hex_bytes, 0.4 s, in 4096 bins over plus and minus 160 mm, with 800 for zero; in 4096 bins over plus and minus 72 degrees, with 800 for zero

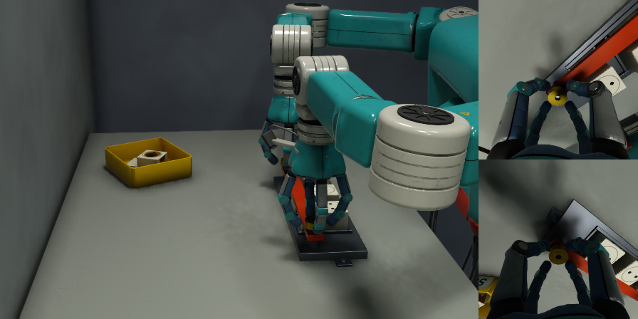R 92 451 1253, 0 100 0, -11 0 -99, 37, tips 0 -25 123, 25 0 123, 0 25 123, -25 0 123. L 114 450 986, 0 100 1, -10 -1 99, 37, tips 0 26 123, 25 0 123, 0 -25 123, -25 0 123. Base. Camera 508, 0 34 94, 100 0 0

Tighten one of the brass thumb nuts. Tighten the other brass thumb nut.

8038038007F97FD26BB5A8008008008008008008008008008008008007FF7F880980A80626DB26800800800800800800800800800800800800800800800
